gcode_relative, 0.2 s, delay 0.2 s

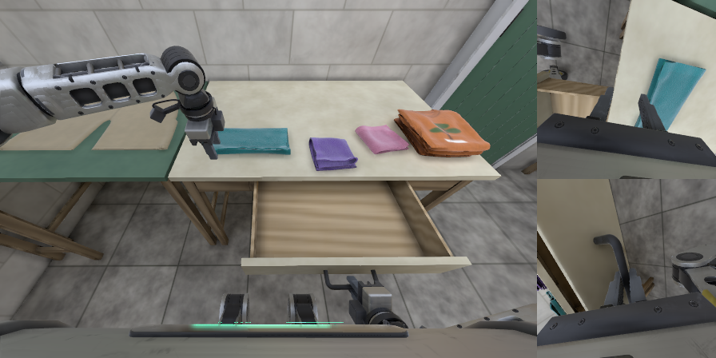R 188 -222 690, 65 1 -76, -76 -1 -65, 12. L 491 151 898, 14 0 -99, 99 1 14, 44. Base. Head 0 52. Camera 116 0 1238, 62 0 -79, 0 -100 0

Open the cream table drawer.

T1 G91 G1 X-2.0 Y0.1 Z3.3 A0.2 B0.2 C-0.1 S27.6
M100 (base) -0.4 -0.2 0.0
